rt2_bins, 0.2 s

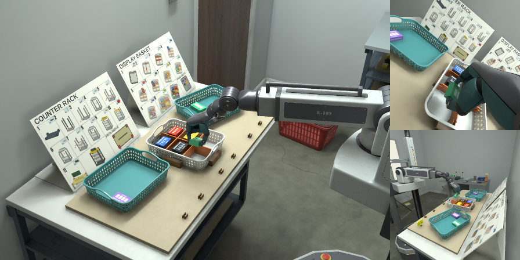R 618 286 127, -1 10 -100, 98 20 1, 15, tips 14 23 121, 15 73 123, 7 33 70, -8 29 65, -17 31 57. Base. Camera -297 1367 1139, 54 -63 -56, -76 -65 1

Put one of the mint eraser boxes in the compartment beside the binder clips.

0 128 128 112 121 126 126 254 128 128 128 128 128 128 128 128 128 128 128 128 128 128 128 128 128 128
